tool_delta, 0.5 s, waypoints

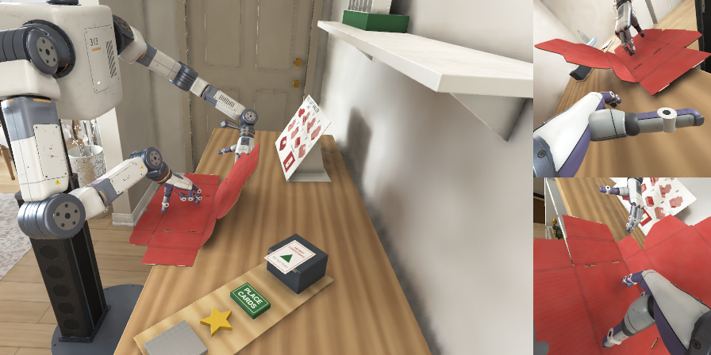R -258 635 986, 0 100 0, 80 0 61, 96, tips 15 -12 123, 24 106 124, 6 106 125, -10 40 66, -21 39 60. L -75 638 1279, -2 99 -12, 5 12 99, 96, tips 112 6 67, 25 -111 120, 6 -113 124, -14 -93 120, -29 -83 104. Camera 1485, 3 46 89, 100 -6 0

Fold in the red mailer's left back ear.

R468501500500501473500i500500500m500500501r500500500l500500500 L524478493492506458467t403488557i499532505m500532501r504552447l508544455
